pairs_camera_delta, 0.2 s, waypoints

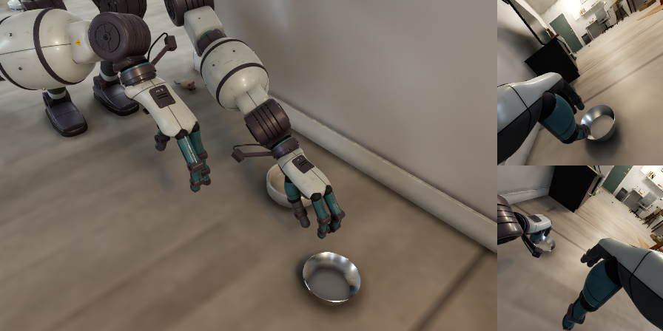R -136 -10 797, -2 76 65, 66 50 -56, 119, tips 21 -14 152, 30 130 154, 6 130 155. L 146 132 895, 22 88 42, -62 -20 76, 35, tips 21 -30 153, 30 -86 155, 6 -86 155. Camera 827, 2 -76 -65

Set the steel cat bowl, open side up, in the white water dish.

R: position x=+0 y=+33 z=+28 rotation rx=-0.1 ry=+0.0 rz=+0.1 | L: position x=+0 y=+33 z=+28 rotation rx=+0.0 ry=+0.1 rz=-0.2 grip=+1 thumb thumb_x=+0 thumb_y=+0 thumb_z=+0 index index_x=+0 index_y=+0 index_z=+0 middle middle_x=+0 middle_y=+1 middle_z=+0
